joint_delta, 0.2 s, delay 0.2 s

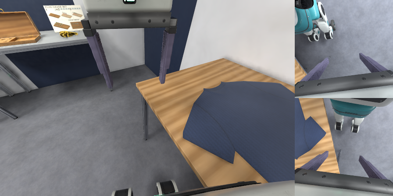R joints 131 14 -93 87 -51 98 -105, 372 -14 216, 0 0 -100, 0 100 0, 128. L joints 6 127 23 107 -45 102 -152, 312 361 232, 0 0 -100, 0 100 0, 128. Torso joints 197. Base. Head -8 45. Camera 150 -11 368, 70 -10 -71, -14 -99 0

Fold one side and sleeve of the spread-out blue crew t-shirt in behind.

R500502500501500500500500 L498502501500501498501500 B500500401
